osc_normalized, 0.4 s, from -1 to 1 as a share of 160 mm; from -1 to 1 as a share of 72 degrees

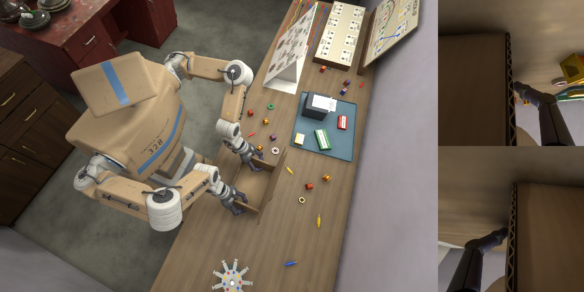R 520 -102 820, 64 1 -77, -4 100 -2, 4, tips 0 -11 145, 0 9 145. L 523 108 823, 68 0 -73, 2 100 1, 5, tips 0 11 145, 0 -10 145. Base. Camera 514 -291 1785, -20 39 -90, 91 42 -3

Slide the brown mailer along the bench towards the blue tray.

[0.012, -0.003, 0.002, 0.001, -0.025, -0.015, 1.00, 0.000, 0.000, 0.000, 0.000, 0.000, 0.000, -0.003, 0.003, 0.040, -0.004, 0.012, 0.000, 0.85, 0.000, 0.079, 0.027, 0.000, -0.087, 0.028, 0.000, 0.000, 0.000]
